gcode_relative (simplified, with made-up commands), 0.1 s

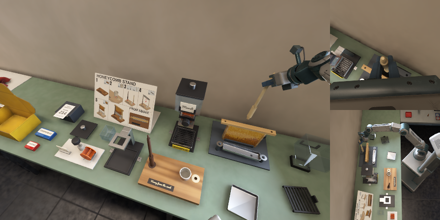R 626 465 1202, 18 61 -77, 96 -26 2, 13. Base. Head 60 47. Camera -36 219 1617, 35 59 -73, 86 -51 0

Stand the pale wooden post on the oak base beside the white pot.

G91 G1 X-20.7 Y-1.9 Z5.3 A0.0 B0.0 C2.0 S0.0
